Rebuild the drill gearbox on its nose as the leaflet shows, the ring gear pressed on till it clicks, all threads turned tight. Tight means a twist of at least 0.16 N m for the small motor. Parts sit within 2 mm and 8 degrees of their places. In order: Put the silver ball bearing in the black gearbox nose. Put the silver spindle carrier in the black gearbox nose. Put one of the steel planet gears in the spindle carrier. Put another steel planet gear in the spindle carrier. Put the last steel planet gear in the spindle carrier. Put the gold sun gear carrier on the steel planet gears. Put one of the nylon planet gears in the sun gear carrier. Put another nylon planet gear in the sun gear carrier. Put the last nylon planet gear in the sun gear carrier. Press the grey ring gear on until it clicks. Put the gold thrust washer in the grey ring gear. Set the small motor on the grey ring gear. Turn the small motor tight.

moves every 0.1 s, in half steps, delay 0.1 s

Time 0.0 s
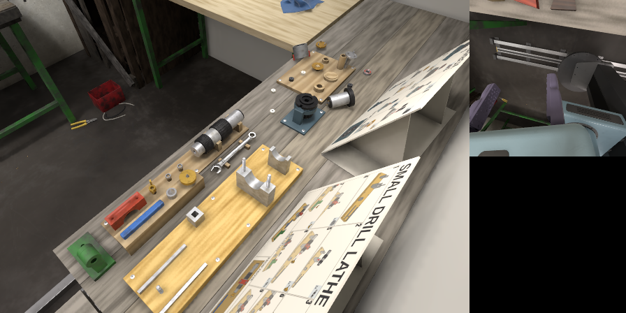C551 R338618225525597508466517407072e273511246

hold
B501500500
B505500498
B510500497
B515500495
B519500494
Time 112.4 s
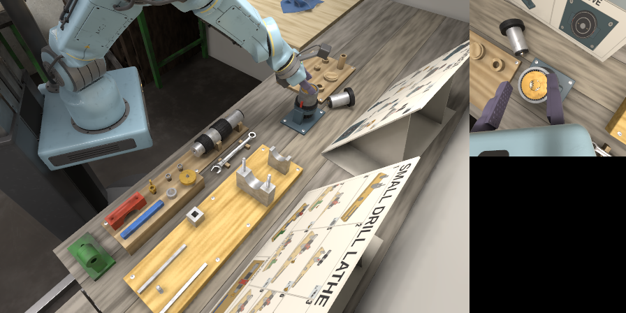C551 R545632413568573501502499400052e460541376

R504470501492492502500
R509456510479476506500
R513452515471466506500
R515464517470464504500
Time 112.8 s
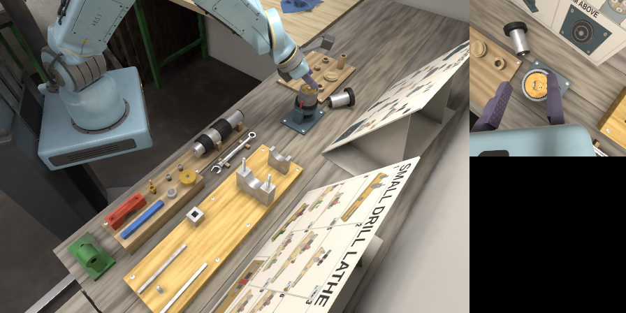C551 R546624414566575501514489402052e456533385

R517478516470464504500
R517482516469464507500e507508496
R518484520467458507500e514520477
R522490519463452508500e520526476
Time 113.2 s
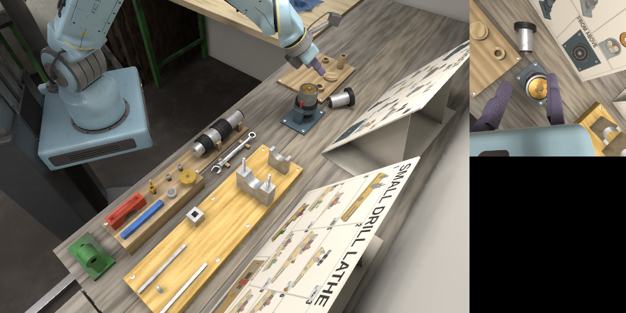C551 R549619417564577501537471412052e456533387

R523492525460448507500e526530480
R526498526457442508500e531538483
R528504527454434507500e537544485
R529512529453430509500e542550486
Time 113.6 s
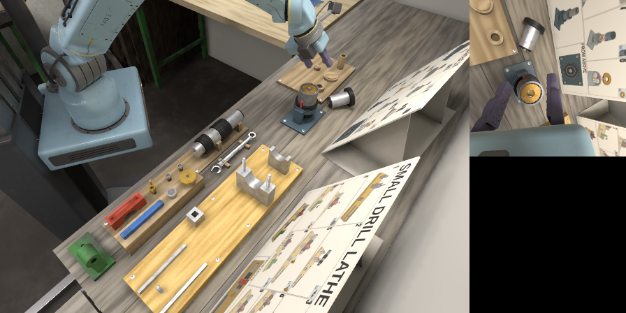C551 R555618423558581502571451450052e464542382

R526518528453428509500e543554490
R525524524455426508500e542556493
R523528523454424507500e540558493
R520532519456424506500
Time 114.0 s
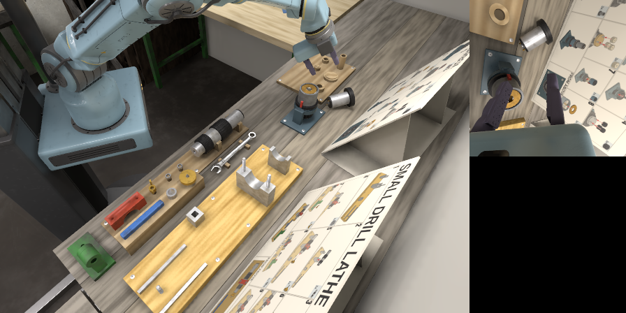C551 R560622429551586504585449513052e473554380

R517536518458424507500
R515538517460424507500
R514542515462422506500
R511546511464422506500
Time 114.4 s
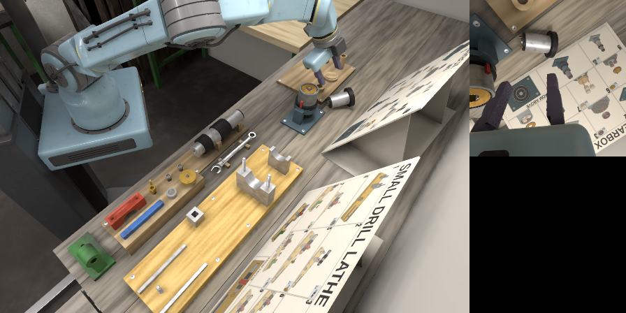C551 R564630432544589505562465571052e480566380

R509550510464420506500e528566496
R507554509466418505500e526568495
R505558505468424505500e523564500
R505558503476440504500
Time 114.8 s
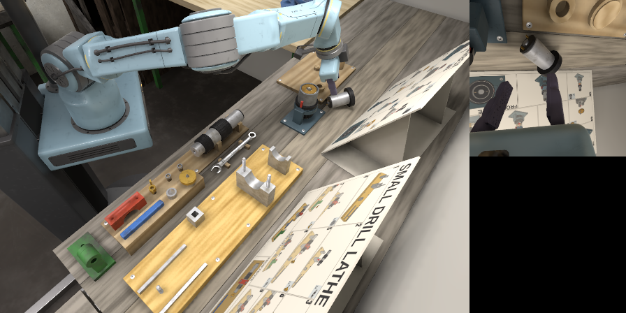C551 R566641434537593507510489599052e486580379

R503554503484456502500
R502530501492478500500
hold
hold
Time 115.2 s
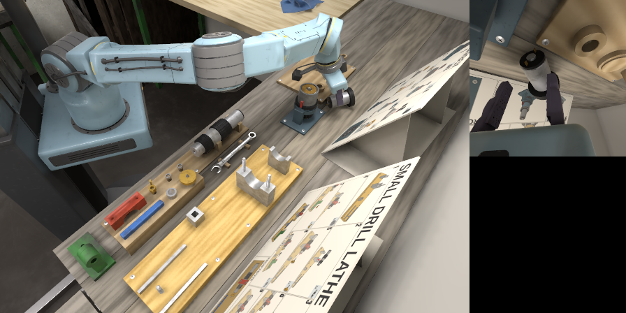C551 R567649435534594507483499598052e488587380

hold
R509518504
R518534505501500498500
R520538505
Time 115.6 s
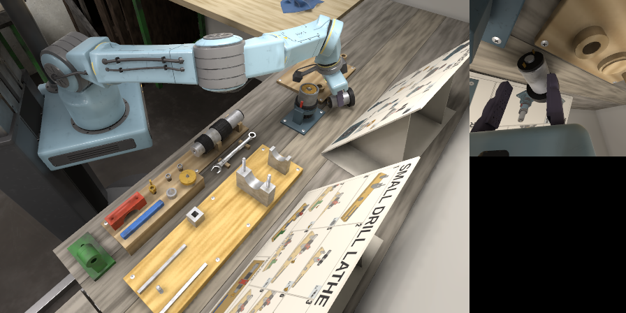C551 R569653436535594507483499598052e489589381

R513528503
R507516502
hold
hold
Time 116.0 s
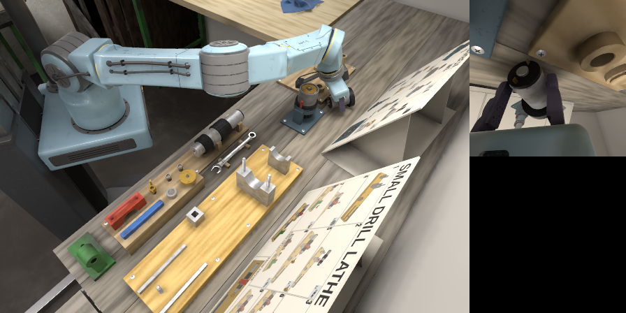C551 R570657436535593507483499599052e490592383

hold
R500500500500500500476
hold
hold
hold
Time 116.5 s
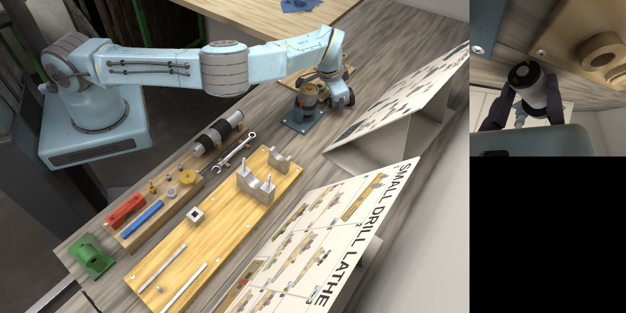C551 R570657436535593507483499599039e490592383

hold
hold
hold
hold
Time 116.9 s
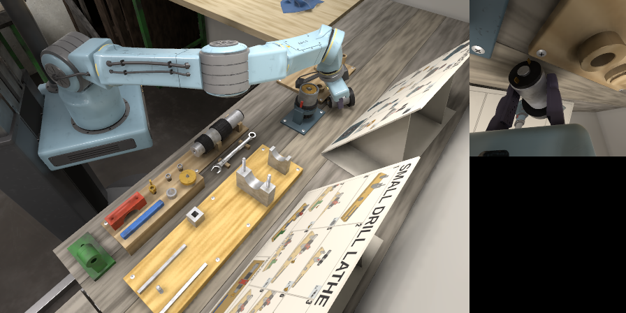C551 R570657436535593507483499599037e490592383

R500492500
R500482500500502500500
R501462498503514497500
R499444498509528493500
R497426497517548487500e482442488
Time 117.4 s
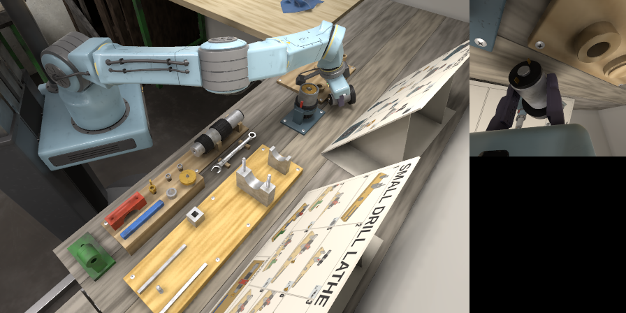C551 R571653436536593507487498599037e489590383

R497420497526564480500
R494424493530568479500
R492432494534568480500
R492438494536566480500
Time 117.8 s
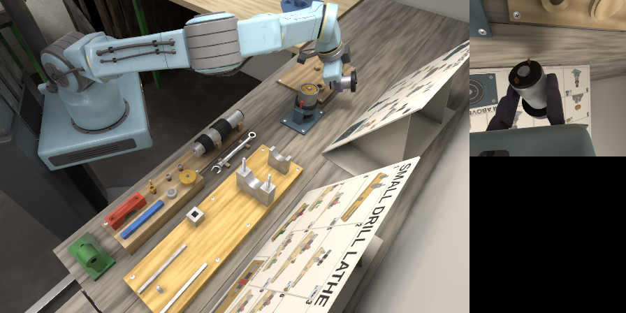C551 R570638435549587504528480594037e484575381

R492444492536562480500
R489446491538558479500
R487448491540556479500
R487450491542556478500
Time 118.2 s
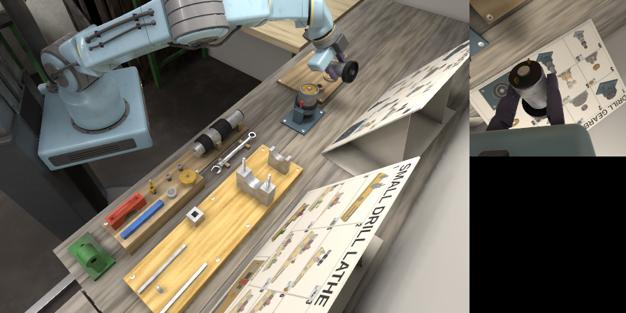C551 R567624433564577499563448558037e476558381

R485454492544552478500
R485454490544550478500e472464495
R482456488546548477500e477478484
R482458488547546476500e483496469
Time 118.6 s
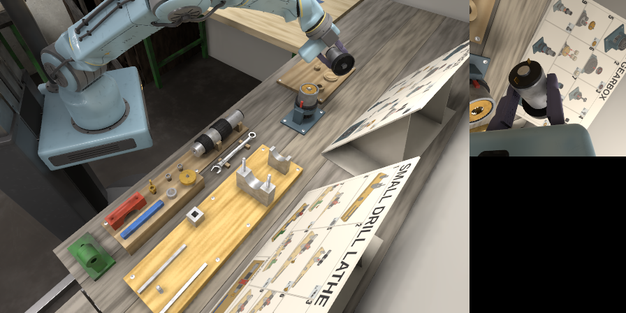C551 R564614431575566495567426511037e470550380

R482458486549544476500e481496468
R477460486551542475500e478490475
R473462485553540473500e482500464
R467464480557540472500e484516450
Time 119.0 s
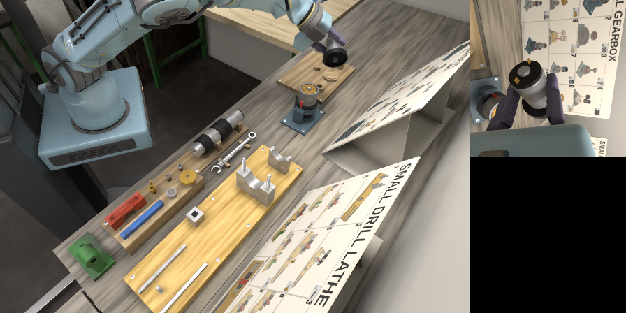C551 R560605428583555492548421463037e466549373

R464474477558538471500e489530445
R461490478558534471500e502564433
R461504478560532469500e511588428
R469524478562530468500e519594447
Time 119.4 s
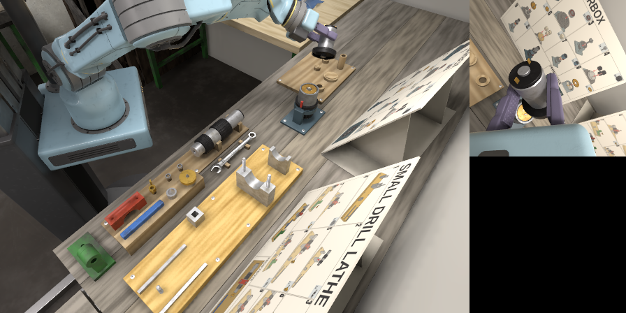C551 R552601424590542489522436426037e465556363

R473542487562528468500e523592463
R482558488562524468500e527606472
R487566491562522468500e528624475
R493562496547516476500e522610483
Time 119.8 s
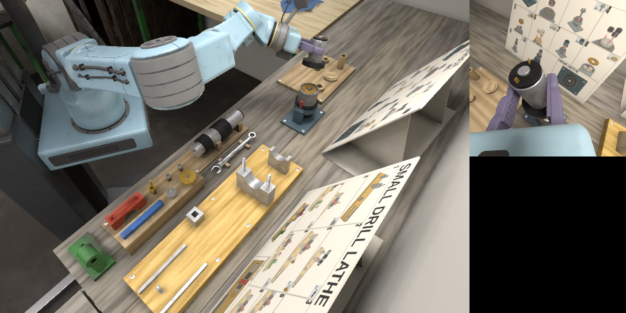C551 R547611420596525485490481402037e471584352

R496550501527508486500e514578492
R498528501510502493500
R500510500503500497500
hold
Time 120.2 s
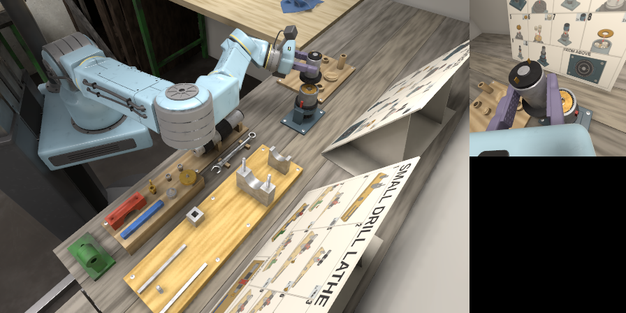C551 R546619420597519484484500401037e473595351

hold
R497500480
R494500464
R494504464
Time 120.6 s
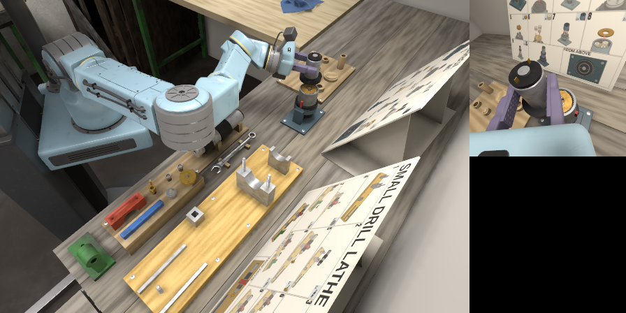C551 R546620418597519484484500401037e472595350

R497508476
R498506486
hold
hold
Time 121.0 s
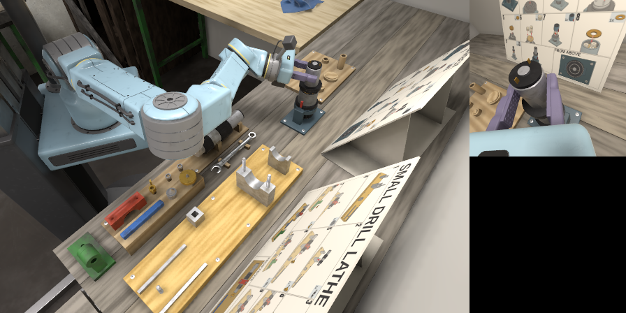C551 R545621412597519484484500401037e468595345

hold
R501500502502502499500
hold
R500502500
R499506498
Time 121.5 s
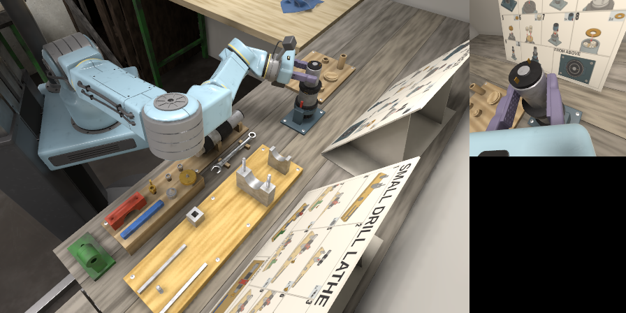C551 R545621413597519484483501401037e468596346

R500510500
R500510500
R500510500
R500510500
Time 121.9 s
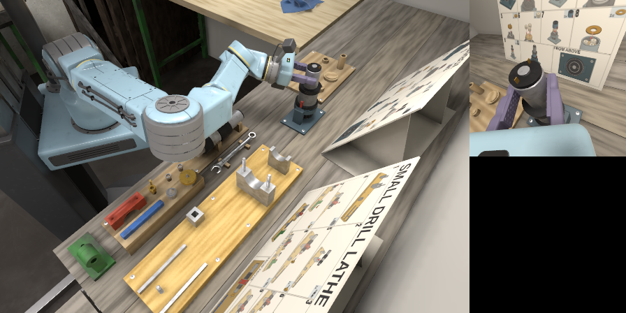C551 R545623413597519483483501401037e469597345

R500506500
hold
R500500500
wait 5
R502500499500500500511
hold
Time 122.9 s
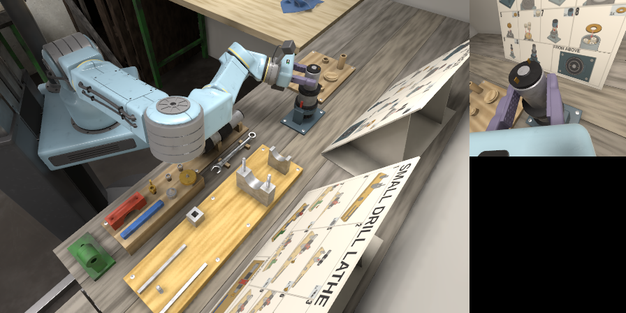C551 R545624413597518484483501401037e469597346

hold
hold
R499500498503500512500
R500502494506500538500
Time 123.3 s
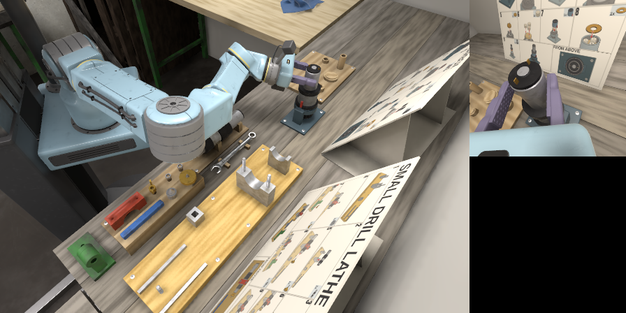C551 R545624413597520484483501401048e468596345

R497502490510500559500
R496500495512498565500e482412509
R498500501514498565500e485408521
R497500503511498563500e489402536
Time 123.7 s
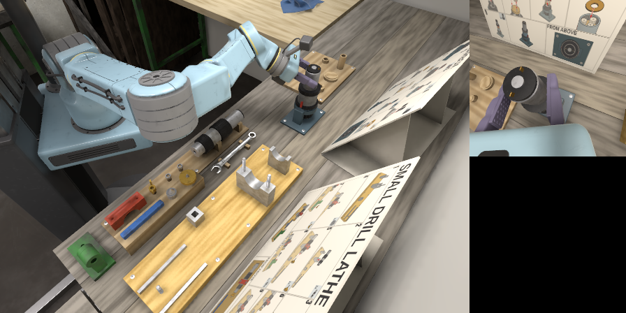C551 R545624411580558487484500401048e465577348

R499498502507486556500e491422534
R502498501505472548500
R504500499505464546500
R505502503500454546500e522530506
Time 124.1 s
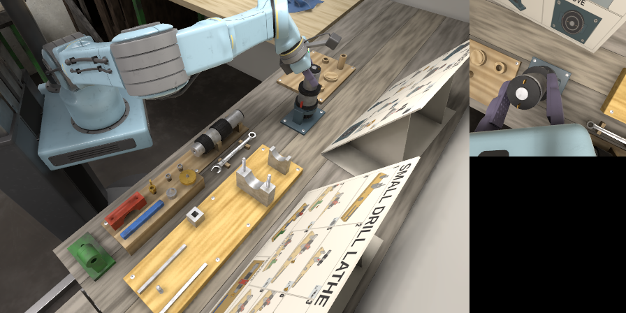C551 R545624411552585498497500400048e464568352

R505502505496446545500
R507502504491438544500e542536532
R508500506487428541500
R508502508481422534500e554526560
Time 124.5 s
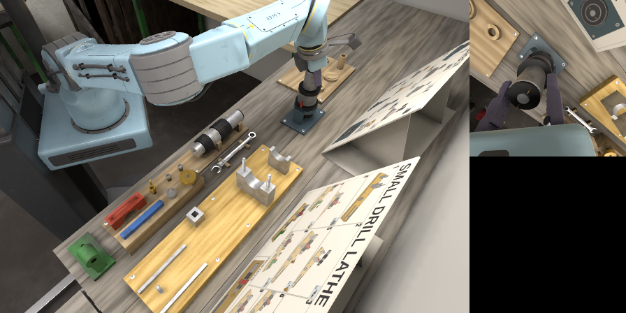C551 R546624412520598509539501408048e473575359

R509498510478418527500e549520563
R510500512482416517500e539524551
R510500514490412509500e528530534
R507502517497410503500e522536519
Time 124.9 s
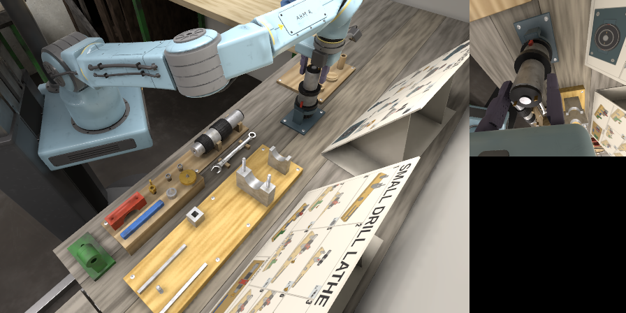C551 R548623414501600503581501441048e480579368

R505502517499412498500e518536512
R503502518499412498500e515538510
R499500517499412498500e515536510
R495500518500412500500e510534507
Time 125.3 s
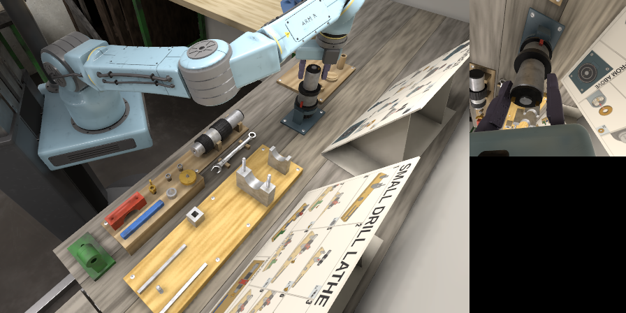C551 R549623418499600501600501504048e484587371

R490500515500410500500e507532504
R491502511500428500500e504528501
R493502504500462500500e502516499
hold
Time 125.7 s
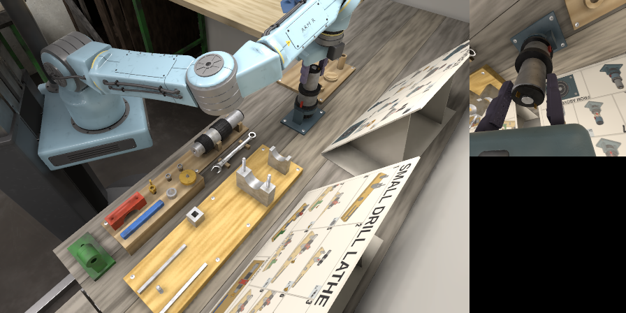C551 R548624421499600501577500564048e486595372

hold
hold
R500500500500500500485
hold
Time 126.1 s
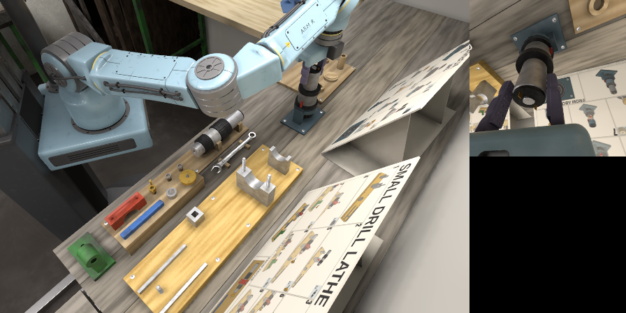C551 R547624421499600501576500565048e486595372

hold
hold
R502500501500502500493
hold
